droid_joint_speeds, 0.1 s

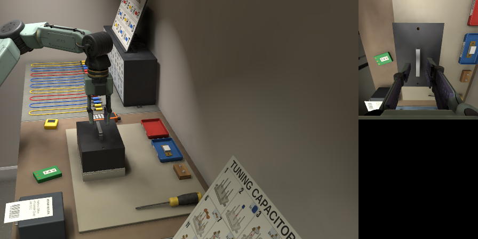R joints -70 111 71 118 -117 -95 37, 610 34 180, 0 0 -100, 100 0 0, 36. Torso joints 618. Base. Camera 473 -1078 750, 31 84 -45, 95 -31 7

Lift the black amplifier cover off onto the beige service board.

[-0.01, -0.08, 0.16, 0.14, 0.15, 0.14, -0.05, 0.70, -0.009, 0.000, 0.000, 0.00]
